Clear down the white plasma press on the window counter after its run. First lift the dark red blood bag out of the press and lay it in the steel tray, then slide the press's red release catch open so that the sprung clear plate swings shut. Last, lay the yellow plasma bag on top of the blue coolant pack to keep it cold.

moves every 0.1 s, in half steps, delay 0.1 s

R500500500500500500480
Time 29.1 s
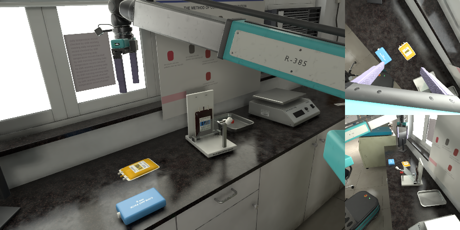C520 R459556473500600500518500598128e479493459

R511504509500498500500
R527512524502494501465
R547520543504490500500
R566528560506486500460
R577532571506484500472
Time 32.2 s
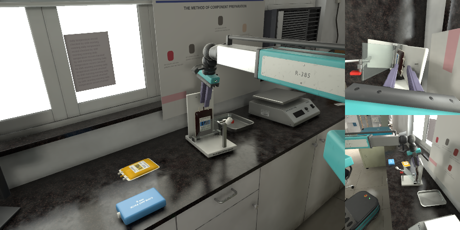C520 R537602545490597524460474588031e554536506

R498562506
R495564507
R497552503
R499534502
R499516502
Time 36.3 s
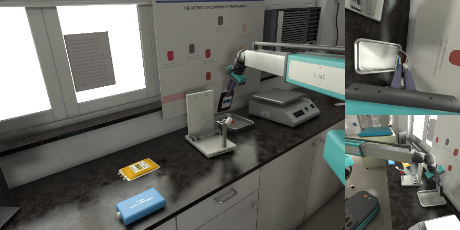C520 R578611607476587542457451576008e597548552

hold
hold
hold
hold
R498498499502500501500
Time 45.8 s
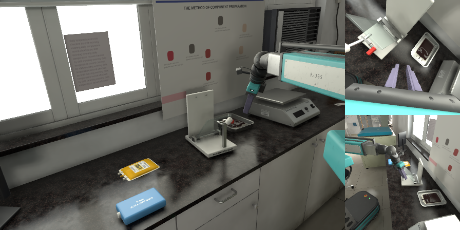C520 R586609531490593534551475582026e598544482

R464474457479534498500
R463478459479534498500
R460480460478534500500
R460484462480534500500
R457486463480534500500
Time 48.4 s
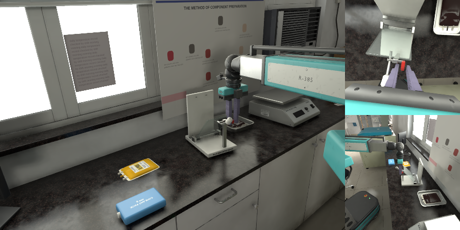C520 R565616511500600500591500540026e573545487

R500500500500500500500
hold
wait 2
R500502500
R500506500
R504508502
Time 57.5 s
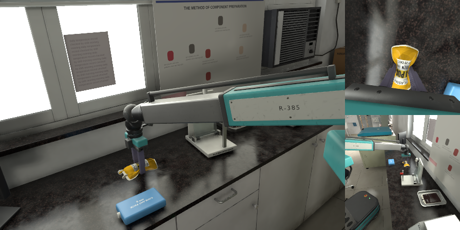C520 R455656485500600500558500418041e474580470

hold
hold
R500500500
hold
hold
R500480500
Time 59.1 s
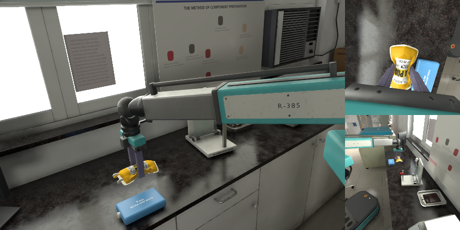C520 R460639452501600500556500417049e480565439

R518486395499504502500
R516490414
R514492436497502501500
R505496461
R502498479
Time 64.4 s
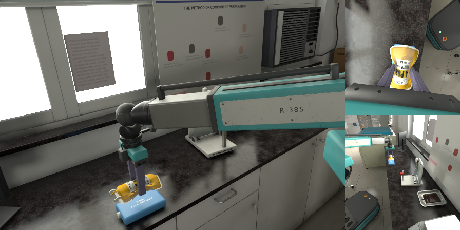C520 R464636425500600500554500416049e487563415

R500544500500500500540
R500532500500500500540
R500520500500500500540
R500508500499500502540
R501502498499500502540
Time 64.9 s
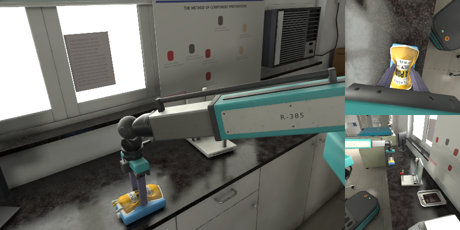C520 R464647425501600500554500416049e486571415

R500500500500500500540
R500500500
hold
hold
hold
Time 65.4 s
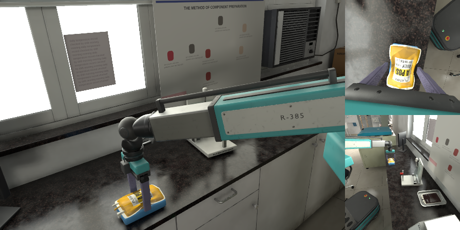C520 R464647425500600500554500416106e487572415

hold
hold
hold
R500496500
R500484500
R501468498
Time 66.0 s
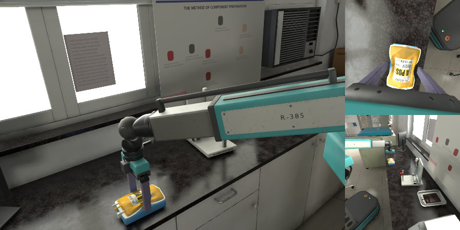C520 R464647425500600500554500416106e487572415

R502452496
R505440493
R511424485
R516412476
R521414470
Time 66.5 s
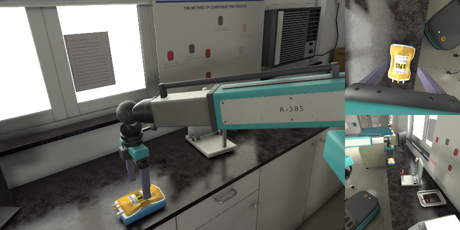C520 R466631422500600500554500416106e488560414

R524426469
R520448474
R513468479
R506484490
hold
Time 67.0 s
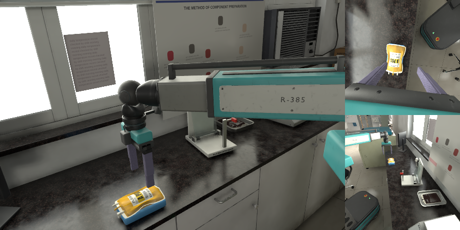C520 R471616416500600500554500416106e494546407

R500500500
hold
hold
hold
hold
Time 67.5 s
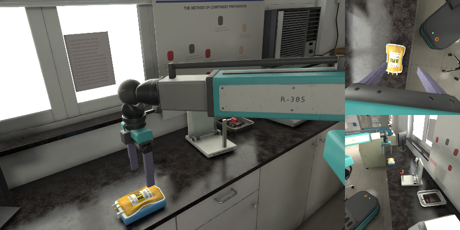C520 R471616415500600500554500416106e494545407

hold
hold
hold
hold
hold
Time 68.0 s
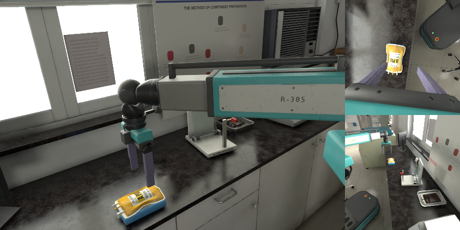C520 R471616416500600500554500416106e494545407

done
